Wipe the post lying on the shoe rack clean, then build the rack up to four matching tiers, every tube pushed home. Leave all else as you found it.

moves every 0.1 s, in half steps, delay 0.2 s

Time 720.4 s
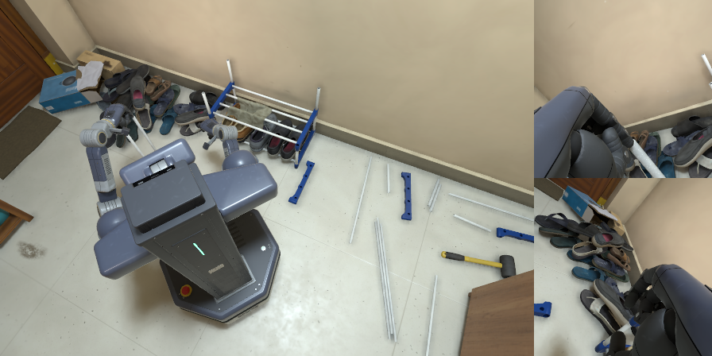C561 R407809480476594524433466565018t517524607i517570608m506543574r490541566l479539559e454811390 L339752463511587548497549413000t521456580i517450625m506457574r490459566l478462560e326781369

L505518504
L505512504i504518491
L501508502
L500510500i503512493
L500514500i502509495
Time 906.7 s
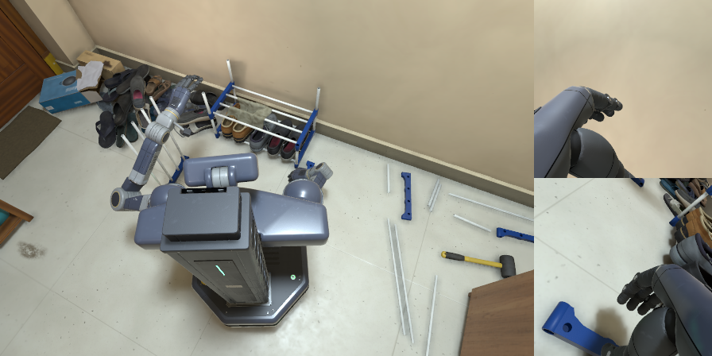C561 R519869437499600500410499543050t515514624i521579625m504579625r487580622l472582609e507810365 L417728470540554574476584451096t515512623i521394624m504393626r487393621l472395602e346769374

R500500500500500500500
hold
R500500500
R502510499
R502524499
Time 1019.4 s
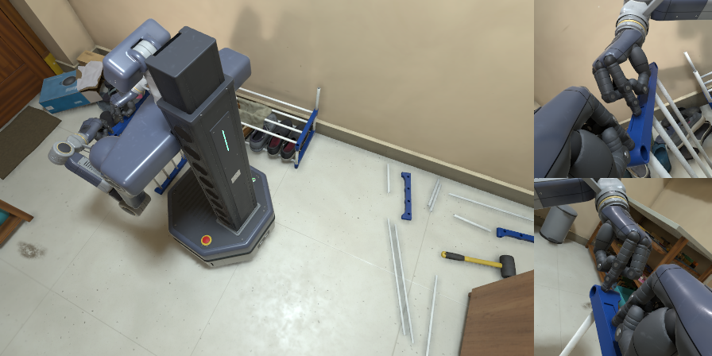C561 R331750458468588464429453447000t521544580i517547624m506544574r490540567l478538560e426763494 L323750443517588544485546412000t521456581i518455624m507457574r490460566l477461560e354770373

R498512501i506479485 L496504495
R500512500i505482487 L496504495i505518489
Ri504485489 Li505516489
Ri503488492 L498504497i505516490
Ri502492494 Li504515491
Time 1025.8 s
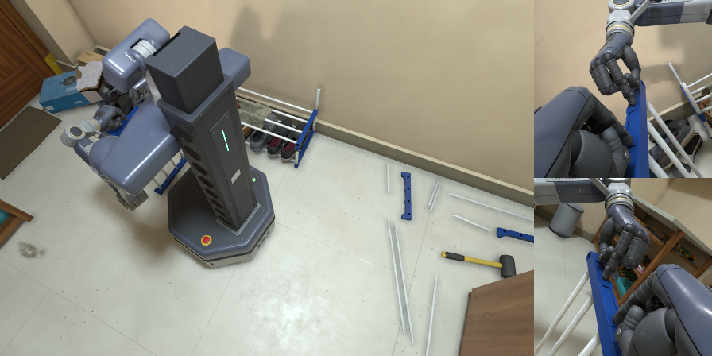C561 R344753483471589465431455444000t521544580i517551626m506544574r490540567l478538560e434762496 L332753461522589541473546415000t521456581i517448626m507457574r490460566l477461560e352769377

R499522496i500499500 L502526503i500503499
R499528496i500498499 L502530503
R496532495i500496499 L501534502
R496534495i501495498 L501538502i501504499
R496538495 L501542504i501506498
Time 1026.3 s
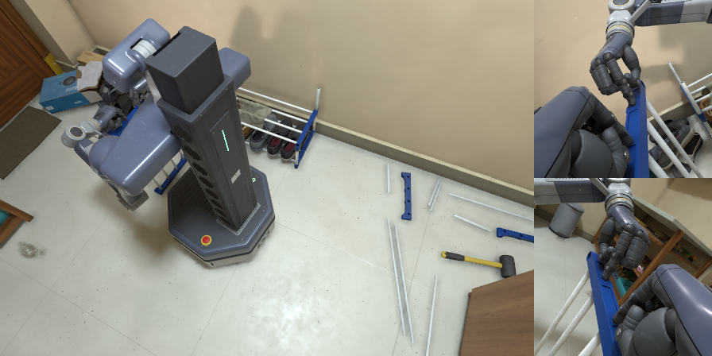C561 R345753483470589465431454444000t521544580i516552626m506544574r490540567l478538560e435762495 L332753460522588542473546416000t521456581i516448626m507457574r490460566l477461560e352769377

R496542495i501496499 L502544506i501507498
R496546495 L502548506
R495548494i501494498 L502552506i501508498
R494548492i501492498 L503552508
Ri502488496 L504552509489502498500i502511497
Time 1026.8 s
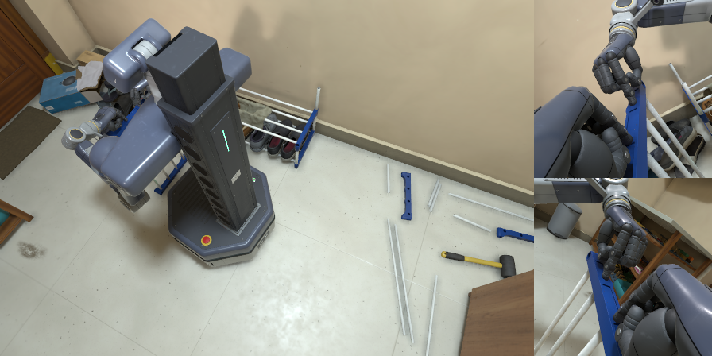C561 R345754483468588464432453444000t521544580i516555626m506544574r490540567l478538560e435763494 L332754460521588543473548416000t521456581i516445626m507457574r490460566l477461560e353769377

Ri502486496 Li502513496
Ri503485495 L503550508i502514495
Ri503484495 Li502515495
Ri503483494
Ri503483494 Li503518494
R494542495i502485495 L502546509i503516494
R491534494i502484494 L503538510i503517494
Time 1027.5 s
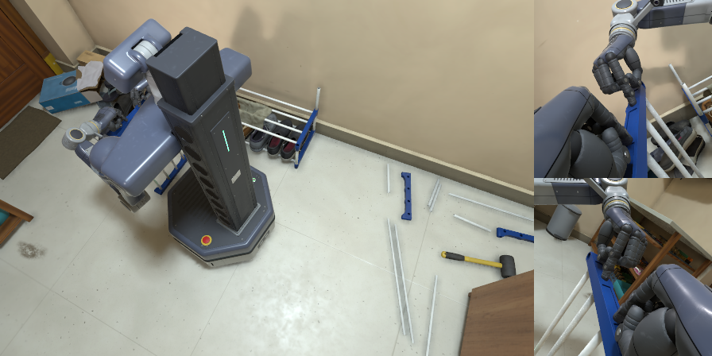C561 R345754483468588464432452444000t521544580i516554626m506544574r490540567l478538560e435763494 L332754460522587543473548417000t521456581i516446626m507457574r490460566l477461560e353769376

R490526493i502483494 L501528512i503518493
R491518494i503483493 L503520510i503518493
R492510496i503483493 L503512508i502516493
R493504498e498492511 L502506506i500514494
R496498498 L499498506
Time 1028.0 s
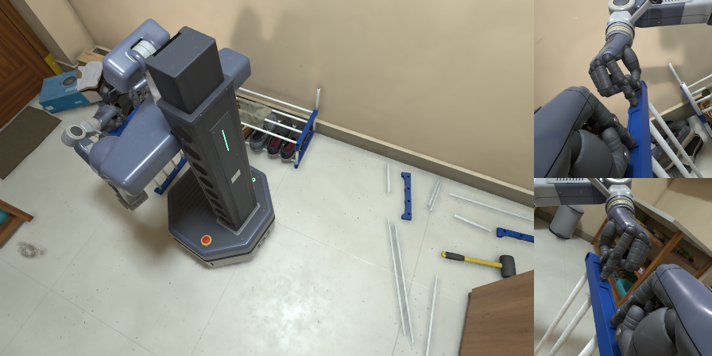C561 R344753482471589464431454444000t521544580i520547624m506544574r490540567l478538560e434762495 L332753462522588541473546415000t521456581i520454624m507457574r490460566l477461560e351769378

R498492501 L501492502
R502484499i501494497 L502486499i501509496
R503480498i499503501 L502480499i500501499
R502486499i499507503 L502486499i499495502
Ri498509504 Li499493503
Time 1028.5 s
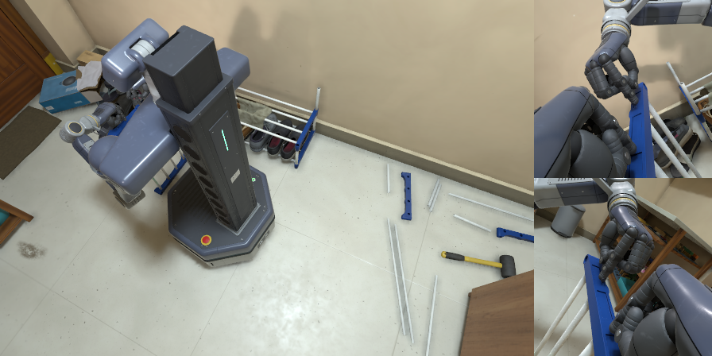C561 R343750482472589465431456443000t521543581i519538621m506544574r490540567l478538560e433760499 L332751462522589539473544414000t521457581i519460622m507457574r490460566l477461560e349768379

Li499496502
Li499497501
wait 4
L500502497
hold
hold
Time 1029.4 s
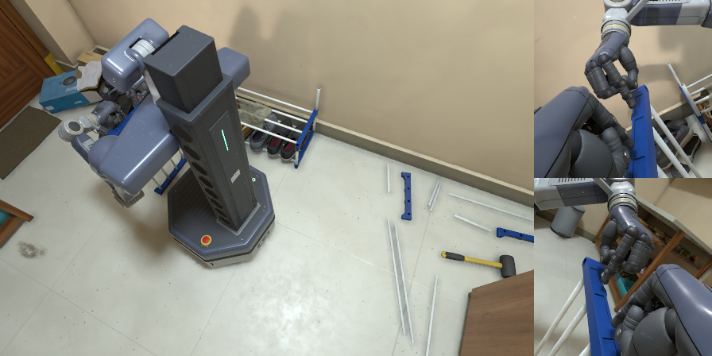C561 R343749482472589465431456443000t521544580i517547624m506544574r490540567l478538560e432760499 L332749462522589539473544414000t521456581i517452624m507457574r490460566l477461560e348767380

hold
R504508499 L502508496
R504516499 L502516493
R504516499 L502516496
R503512500 L500510497
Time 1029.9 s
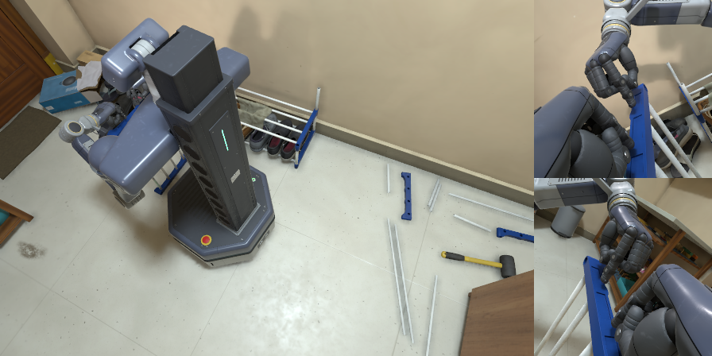C561 R343751482472589465431456443000t521544580i517547624m506544574r490540567l478538560e433760499 L332751462522589539473544414000t521456581i517452624m507457574r490460566l477461560e349767379

L502506499
R502502499
hold
hold
R502504499 L500506497
R502510499i500502501 L500510497
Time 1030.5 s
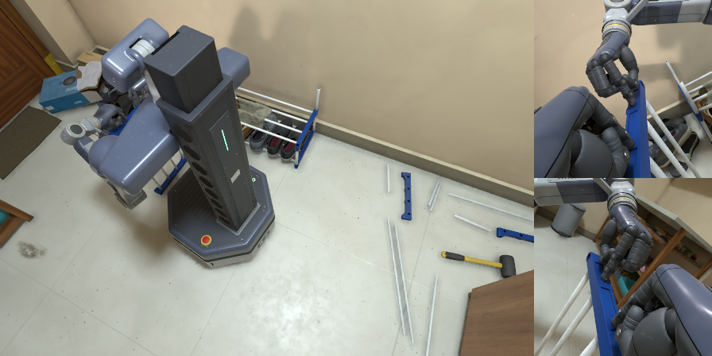C561 R344753482472589465431456443000t521544580i517547624m506544574r490540567l478538560e434761497 L332753461522589539473544414000t521456581i517452624m507457574r490460566l477461560e350768378

R503512500 L500512497
R501514502 L500516497
R500518500 L500520497
R502522499 L502524499
R500526497 L502528499
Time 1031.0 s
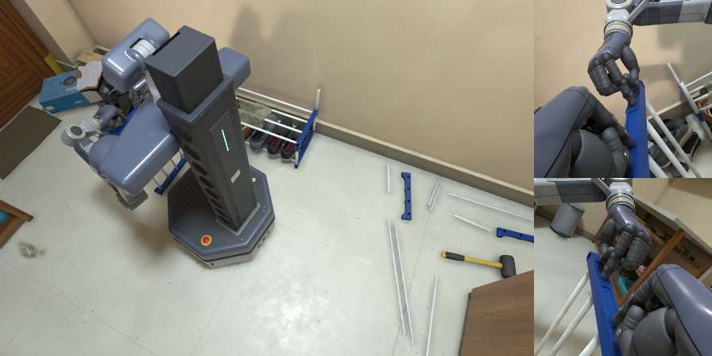C561 R344753483471589465431455443000t521544580i517550625m506544574r490540567l478538560e434762496 L332753461522589540473545415000t521456581i517450625m507457574r490460566l477461560e351769378

R500528497 L503530500i501504499
R498528497i500497499 L501530502i501506498
Ri500496499 L502530503
Li501508498
Ri501494498 Li501507498
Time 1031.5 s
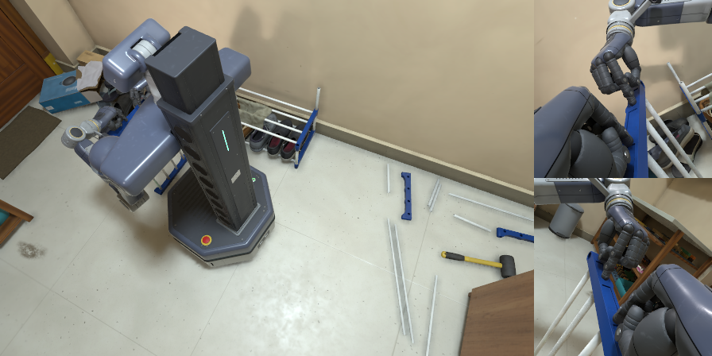C561 R345754483470589464431454444000t521544580i516552626m506544574r490540567l478538560e435762495 L332753460522588541473546416000t521456581i516447626m507457574r490460566l477461560e352769377

Ri501493498 Li501508497
R496528498 L502532503i501509497
R496530498i501493498 L501534502i502510497
R496532498 Li502509497
R498534497 L502536503i502512496
Ri501492497 L502536503i502513496
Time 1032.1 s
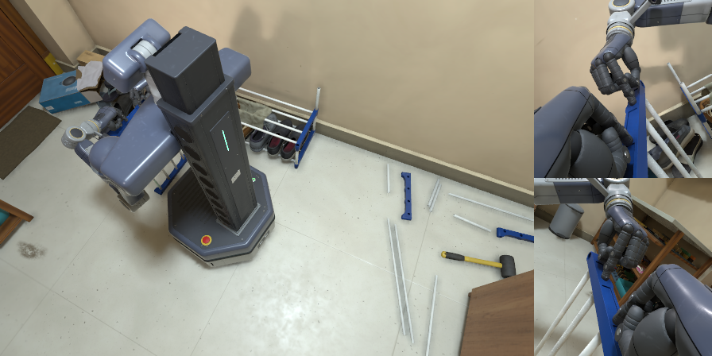C561 R345754483470588464431454444000t521544580i517551625m506544574r490540567l478538560e435762495 L332754460522588542473547416000t521456581i516447626m507457574r490460566l477461560e353769377

R496536498i501491497 L501538502i502513495
R496538498i502489496 L501540502i502514495
Ri502489496 L501542502
Ri502488496
Li503516494
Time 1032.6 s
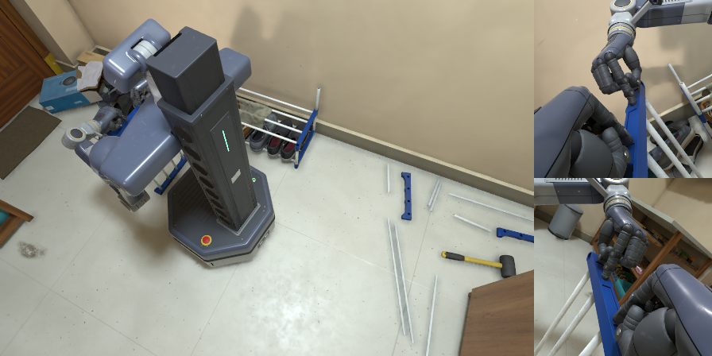C561 R345754483469588464432453444000t521544580i516553626m506544574r490540567l478538560e435763494 L332754460522588542473547416000t521456581i516447626m507457574r490460566l477461560e353769377

hold
R494538499i502486495 Li503517494
Li503518493
R494538499i503485494 Li503519492
L501542504i504520492
R494538499i503484494 Li503521491
L500544503
R495538496 Li504521491
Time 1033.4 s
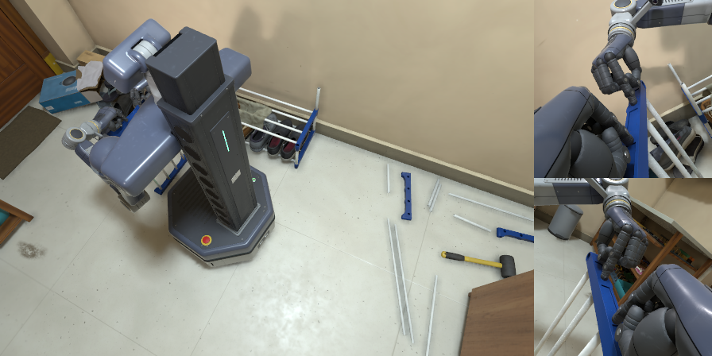C561 R345754483469588464432453444000t521544580i519552626m506544574r490540567l478538560e435763494 L332754460522588543473548416000t521456581i517447626m507457574r490460566l477461560e353769377

R495536496i499484493
L498546504i503522490
Li504524489
R496536501i503483492
L501546502i505525489
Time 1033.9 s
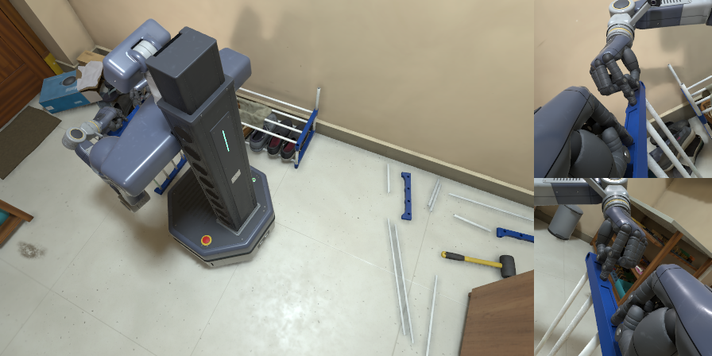C561 R345753483470588464432453444000t521544580i518550625m506544574r490540567l478538560e435763495 L332754460522588543473548417000t521456581i516447626m507457574r490460566l477461560e353769377

Li505526488
Ri504483492 L501548502
R497536502 Li506526488
L500548500i506527487
R495534504i504482492 Li506528487
Li506528486
hold
Ri504481492 Li506528486
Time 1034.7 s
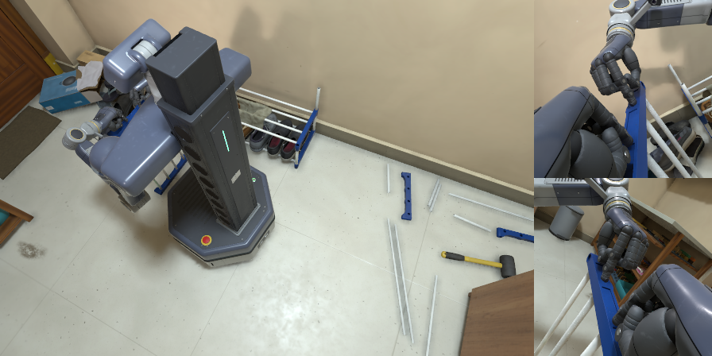C561 R345753482470588464432453443000t521544580i517550625m506544574r490540567l478538560e435763495 L332754460522587543473548417000t521456581i516448626m507457574r490460566l477461560e353770376

L500546500i506529485
R495530504i505481491 L498538504i507530484
R495524504 L498526507i507531484
R495518504 L498520507i507530483
R497512502 L500514503i507528484
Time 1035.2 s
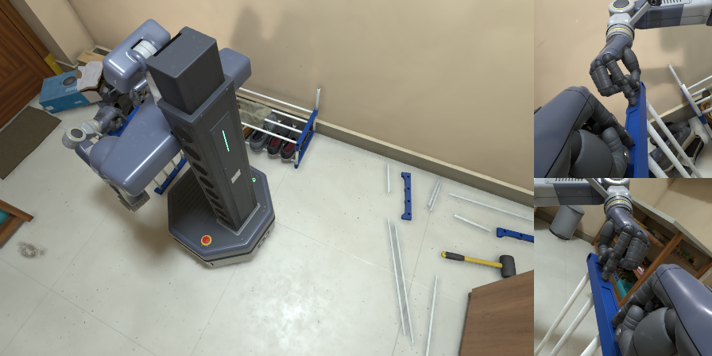C561 R345753482470588464432454443000t521544580i517548625m506544574r490540567l478538560e434763495 L332753460522588542473547416000t521456581i517450625m507457574r490460566l477461560e353769377

R496508501i504483492 L500510500i506525485
R497502500 L500506500
R498496501i503490495 L500498500i504516489
R500490500i503490495 L500490500i503510494
R502484499i500498499 L502484499i501502499
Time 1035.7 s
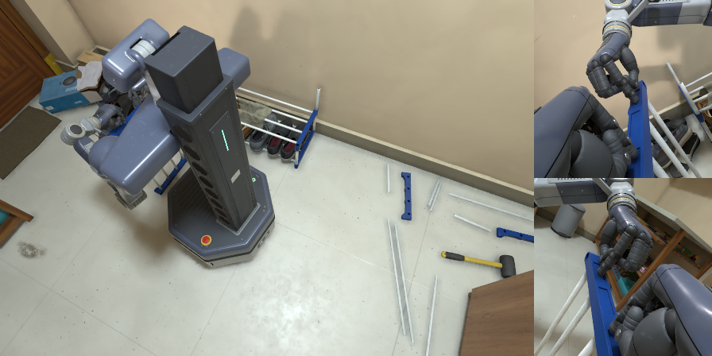C561 R344753482472589465431456443000t521543581i519538620m506544574r490540567l478538560e433762497 L332752461522589539473544415000t521458581i520467618m507457574r490460566l477461560e350769378

R503482498i499504502e501490512 L502484499i498490505
Ri499506502 L502490499i498488505
R500498500 Li498489505
Ri499506502
Ri499506502
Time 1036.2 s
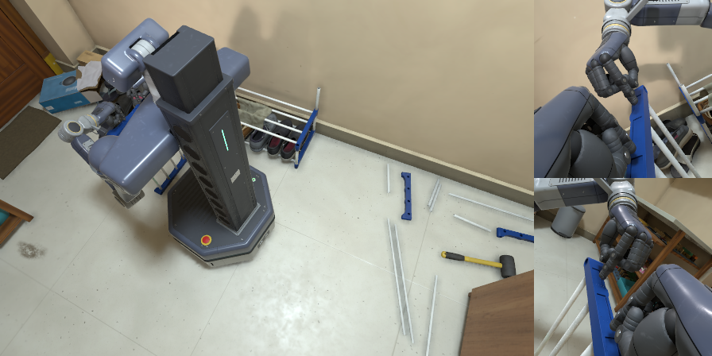C561 R344749482472589465431456443000t521543581i518543623m506544574r490540567l478538560e433760499 L332749461522589539473544414000t521456581i518457623m507457574r490460566l477461560e348767379

hold
Ri499502501
R502500499 L500500500
R502492499i500502501 L500492500
R502482499 L502482499
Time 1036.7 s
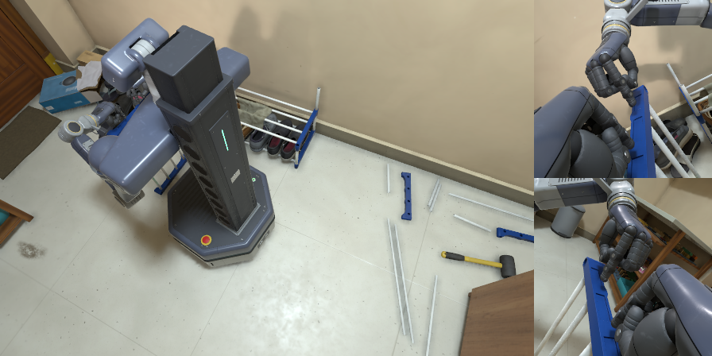C561 R344749482472589465431456443000t521544580i517547624m506544574r490540567l478538560e433760499 L332749461522589539473544414000t521456581i517452624m507457574r490460566l477461560e348767379

R500470497 L500468497e477488503
R500458497 L500458497
R502452499 L502454499
R502454499 L502454499
R502464499 L500464500
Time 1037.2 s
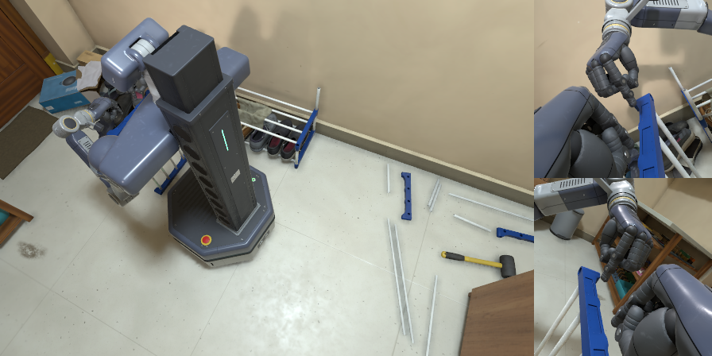C561 R344741482472589465431456443000t521544580i518547624m506544574r490540567l478538560e431757503 L332741461522589539473544414000t521456581i517452624m507457574r490460566l477461560e344765381

R500478500 L502476499
R500490497 L502488499
R502496499
hold
R500500500
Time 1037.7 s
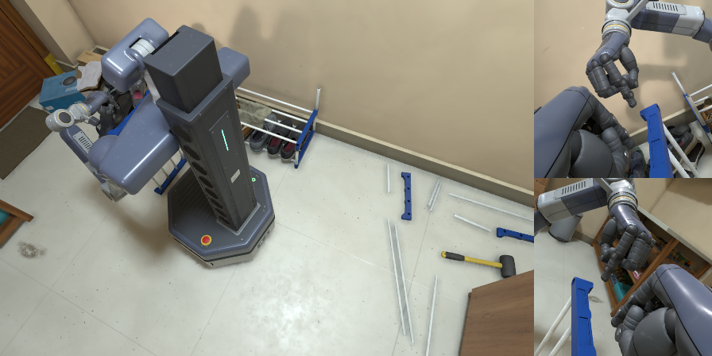C561 R344734482472589465431456443000t521544580i518547624m506544574r490540567l478538560e429753507 L332734461522589539473544414000t521456581i517452624m507457574r490460566l477461560e338761384

R500500500 L499500498
R498492504500504503500 L491492494503496500500
R497482512498510507500 L481482492507490502500
R494468522498516511500 L468468484512482503500
R492456529499522516500 L456456478515476504500
R490450533497528520500e512498503 L447448477518474504500
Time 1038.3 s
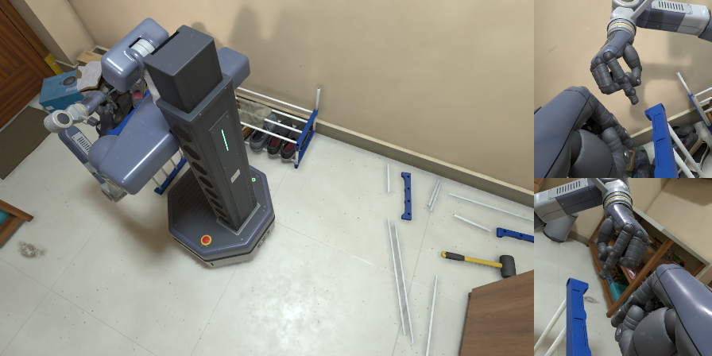C561 R343732484469588465430454446000t521544580i518547624m506544574r490540567l478538560e429753507 L330732461520589542475546415000t521456581i517452624m507457574r490460566l477461560e338761383

R489448536496530518500 L445446477518472504500
R491446537497528520500 L443448475518472504500
R488446537497528520500 L443448475521472504500
R488446537497528520500 L443446475521470504500
R488446534497530520500 L445446477518470504500
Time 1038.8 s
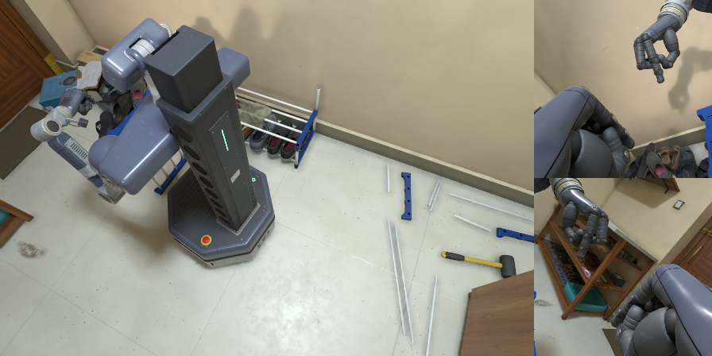C561 R339719494447581474427441465000t521544580i518547624m506544574r490540567l478538560e431752508 L315719455505581559494559419000t521456581i517452624m507457574r490460566l477461560e335760381

R488446534496530521500 L445446477519472506500
R487446535496528521500 L445446477519472506500
R487446535497528520500 L446446478519470506500
R488448534497528520500 L446446478521470504500
R490450533497528520500 L449450479518472504500
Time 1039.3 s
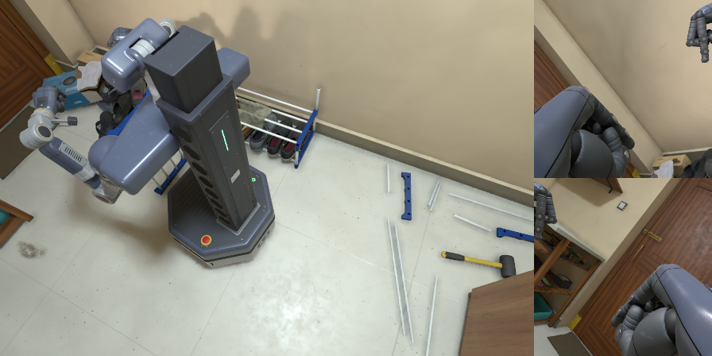C561 R335703505428568488433427487000t521544580i518547624m506544574r490540567l478538560e430752508 L298703450484569571512573433000t521456581i517452624m507457574r490460566l477461560e332758381

R490454530498526517500 L453454481517476502500
R491464522498520514500 L464464485512482503500
R494476515500514510500 L477476490510486503500
R498488507 L489488496
hold
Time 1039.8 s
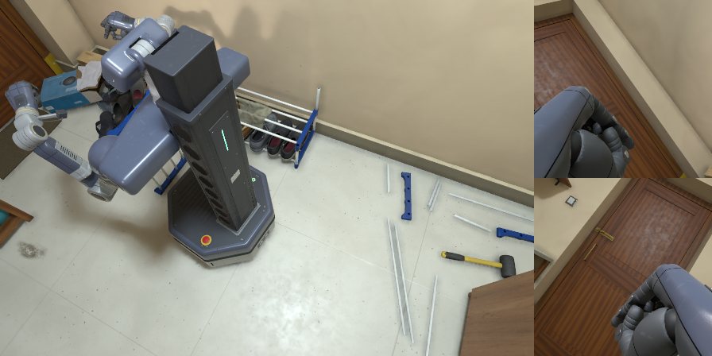C561 R331690514417556505444417504000t521544580i518547624m506544574r490540567l478538560e426751509 L284690445465556575524583449000t521456581i517452624m507457574r490460566l477461560e329755382

hold
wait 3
L503498498
hold
hold
hold
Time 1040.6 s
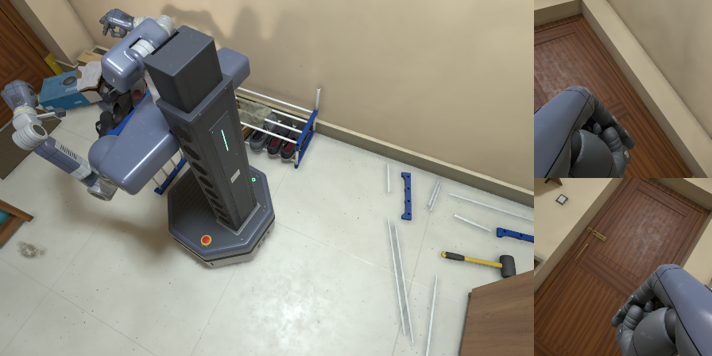C561 R331689515416554508446416505000t521544580i518547624m506544574r490540567l478538560e426750509 L283689444462554575525584452000t521456581i517452624m507457574r490460566l477461560e329755382

R502502499 L502502499
R502510499e505510504 L502510499e499512498
R502524499e505524504 L500522500e497526500
R502536499e501536502 L500536500e500536500
R500544497e501546494 L502546499e506546498
R500548497e502548493 L502548499e509548498
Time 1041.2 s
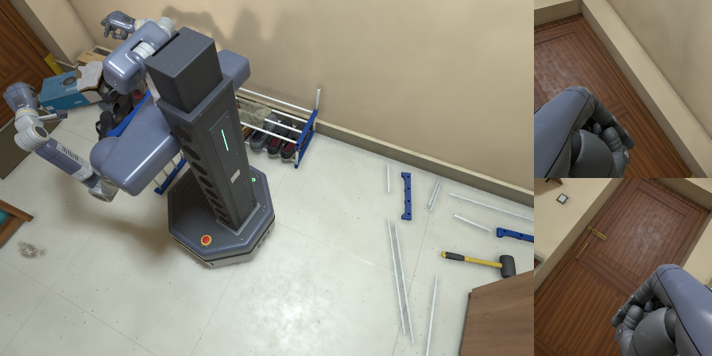C561 R331692515416554508446416505000t521544580i518547624m506544574r490540567l478538560e426753509 L283691444462554575525584452000t521456581i517452624m507457574r490460566l477461560e329758382

R502546499e502546493 L502546499e507544500
R502538499e500540500 L502538499e500540500
R502536499e500538503 L502536499e498538501
R502538499e498540501 L502538499e500540500
R500538500e499540498 L502540499e500540500
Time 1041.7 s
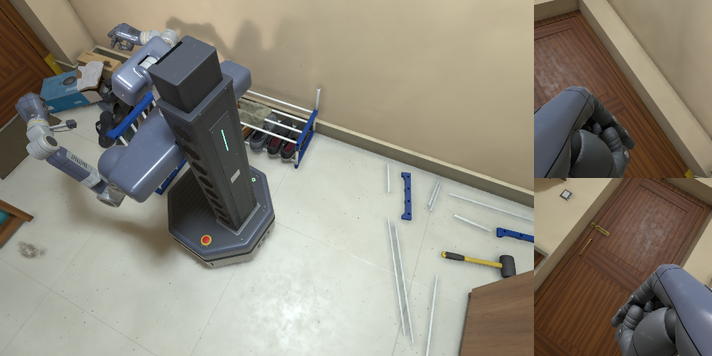C561 R331704515416554508446416505000t521544580i518547624m506544574r490540567l478538560e427765508 L283704444462554575525584452000t521456581i517452624m507457574r490460566l477461560e331770382

R499538498e500540500 L500538497e500540500
R502538499e500540500 L500538497e500540500
R502538499e500540500 L500538500e500540500
R502538499e500540500 L500538500e500540500
R502536499e498538501 L502536499e498540501
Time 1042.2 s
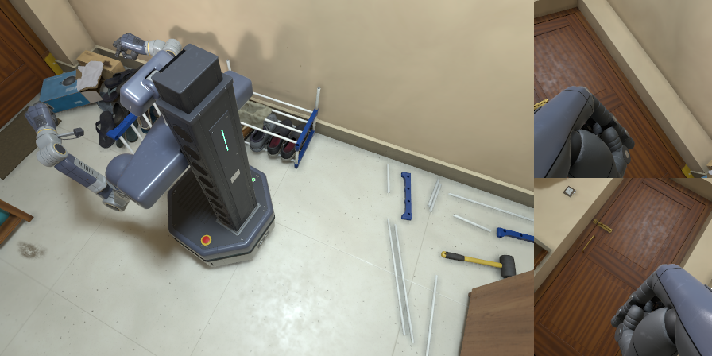C561 R331715515416554508446416505000t521544580i518547624m506544574r490540567l478538560e427776508 L283715444462554575525584452000t521456581i517452624m507457574r490460566l477461560e331781382

R502536499e498538501 L502536499e498538501
R502530499e496534505 L502530499e494534502
R500520500e496524508 L502520499e490526503
Re498510507
hold
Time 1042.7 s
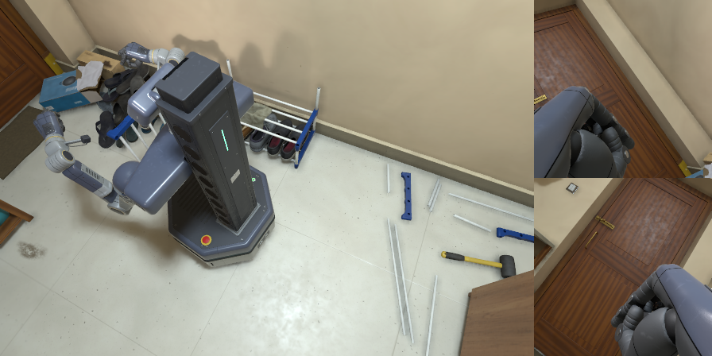C561 R331726515416554508446416505000t521544580i518547624m506544574r490540567l478538560e426787509 L283725444462554575525584452000t521456581i517452624m507457574r490460566l477461560e330792382

hold
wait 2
Ri499501500 L500500500
Rt499500510i498511503
Rt497490531i497530504
Rt495465543i496546502
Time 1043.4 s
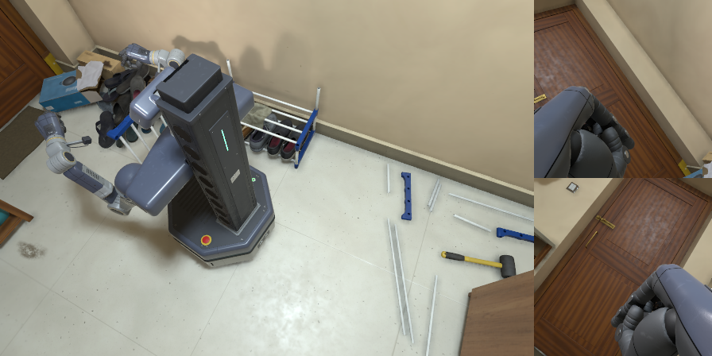C561 R331726515416554508446416505000t521544580i518547624m506544574r490540567l478538560e426788510 L283726444462554575525584452000t521456581i517452624m507457574r490460566l477461560e329793382

Rt495447532i499544498l501501500
Rt496453514i500535495
Rt499474500
Rt500490498
hold
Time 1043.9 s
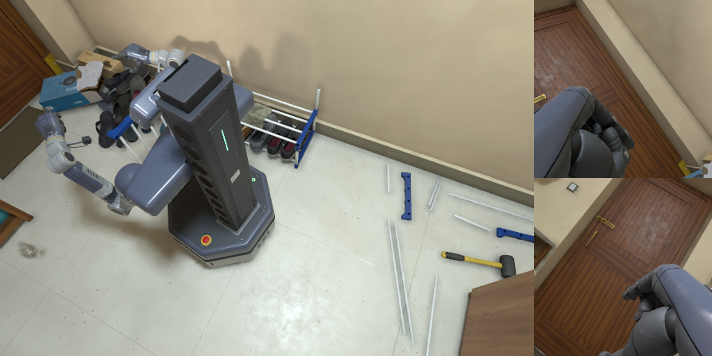C561 R331727515416554508446416505057t516498625i515595627m506544574r490540567l479539560e426788510 L283726444462554575525584452000t521456581i517452624m507457574r490460566l477461560e329793382

hold
hold
hold
B497498494
B489494481
B479489465
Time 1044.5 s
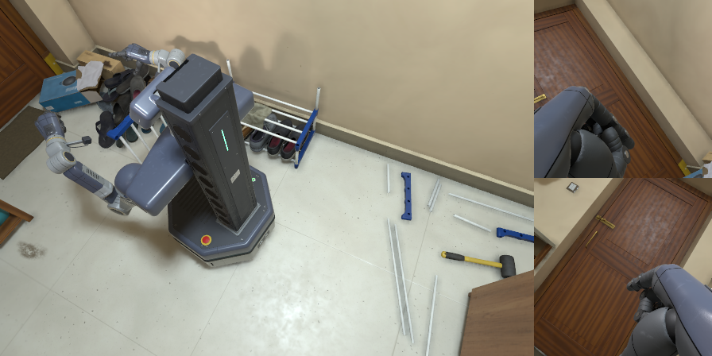C561 R331727515416554508446416505072t515488623i515606624m506544574r490540567l479539560e426788510 L283726444462554575525584452000t521456581i517452624m507457574r490460566l477461560e329793382

R506496498 B471485451
B465482441
B461480435
B460480433
B462481436
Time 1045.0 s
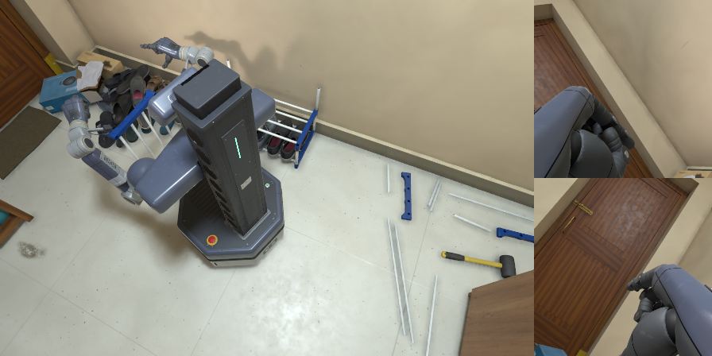C561 R368727527419554522448416514072t515488623i515606624m506544574r490540567l479539560e456788506 L308726465475554580517584448000t521456581i517452624m507457574r490460566l477461560e341793394

B466483443
B473487455
B482491469
B492495485
B496496490
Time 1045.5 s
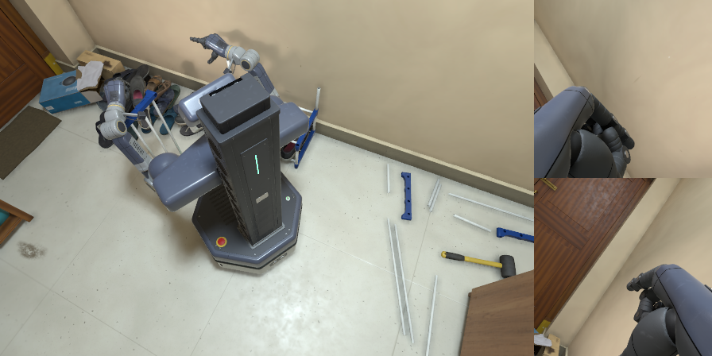C561 R416726531425554539452416525072t515488623i515606624m506544574r490540567l479539560e500788492 L345726484492554584505584446000t521456581i517452624m507457574r490460566l478461560e363793408

B493490481
B486482465
B479474451
B475470440
B472468434
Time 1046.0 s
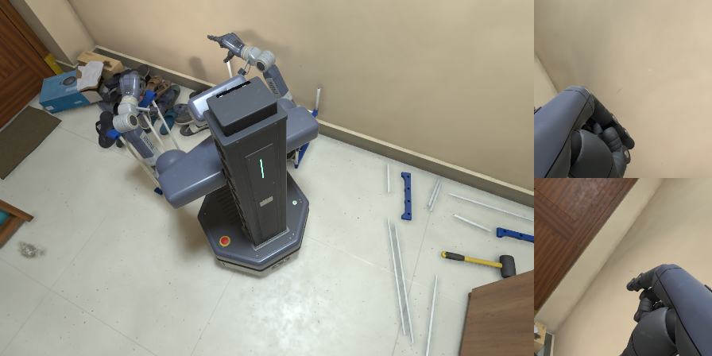C561 R436727534429554545454416529072t515488623i515606624m506544574r490540567l479539560e515788486 L361726493501554584500584446000t521456581i517452624m507457574r490460566l477461560e372793415

B472467433
B473468437
B477472444
B482478455
B488485470
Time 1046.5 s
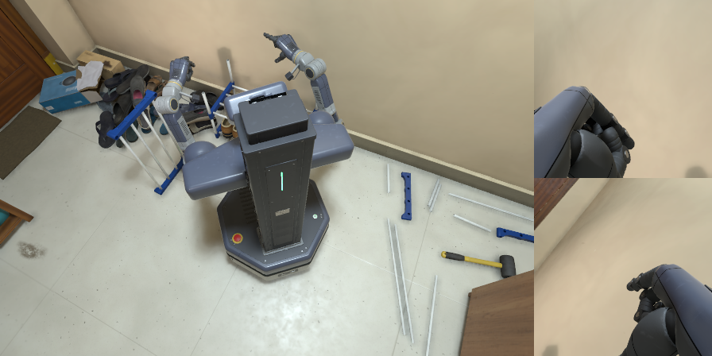C561 R495727530442554561463416539072t515488623i515606624m506544574r490540567l479539560e559788466 L412726509521554581487584447000t521456581i517452624m507457574r490460566l478461560e403793431

B494493486
hold
hold
hold
hold
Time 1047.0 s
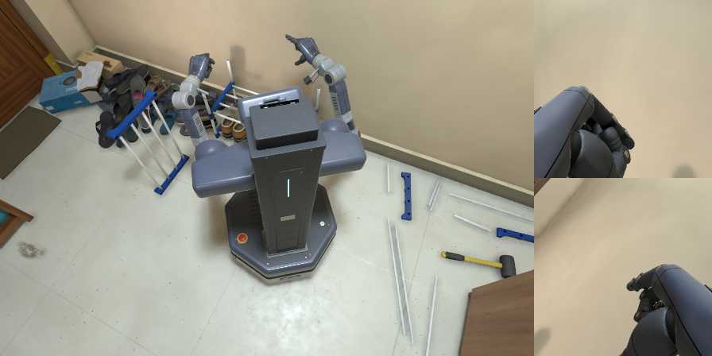C561 R512727526447554565466416542072t515488623i515606624m506544574r490540567l479539560e575788454 L427726511527554580483584448000t521456581i517452624m507457574r490460566l477461560e416793435

hold
hold
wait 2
R514506495498502504500t499508502i500497501
R530518490496506508500t499516501i500489502
R552532483494508512500t499517498i500489502
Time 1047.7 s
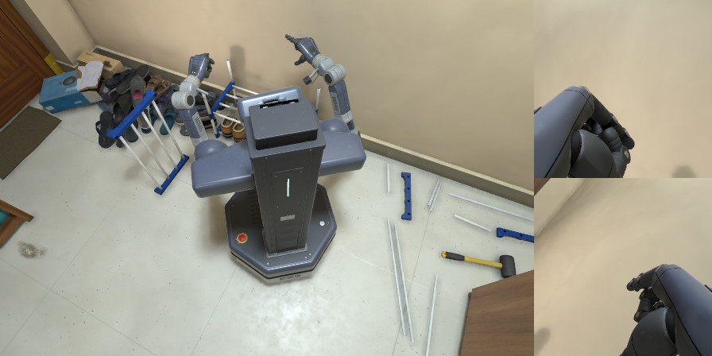C561 R512727526447554565466416542072t515488623i515606624m506544574r490540567l479539560e574788454 L427726511527554580483584448000t521456581i517452624m507457574r490460566l477461560e416793435

R571542478492512516500t500512495i500487499
R583548474492514519500t501510488i500489492
R587550472490514520500t501510485i500489488
R588552474489514521500t501511488i501489484
R588552474489514521500t501513493i501490489
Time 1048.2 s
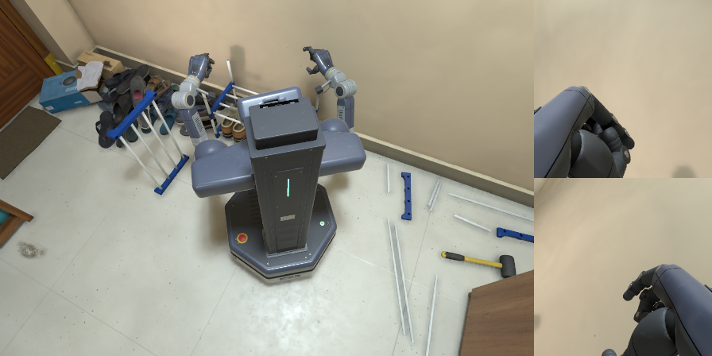C561 R530737521446551567484415551040t515510616i515586621m506544574r490540567l479539560e571799439 L428726511527554580483584448000t521456581i517452624m507457574r490460566l477461560e416793435

R588552474490516520500t501510497i502490494
R588552474489516518500t501505499i501492499
R589554475487514520500
R588554474489514521500t500499500i500497500
R588552474489516521500
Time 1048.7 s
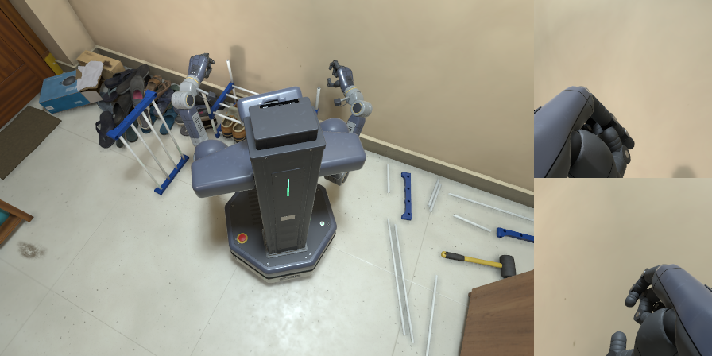C561 R555752514447547570509420560018t517524606i517571608m506544574r490540567l479539560e560809421 L428726511527554580483584448000t521456581i517452624m507457574r490460566l477461560e416793435

R588552474490516520500i500499499
R587556472489516518500t500502499i501496498m500500499r500500499l500500499
R582558473486516518500t500502500i500499500m500499500l500499500
R576562475482516516500t500502499i500498499m500500499l500500499
R571570474477518513500t500501501i499502501m500500501l501500500
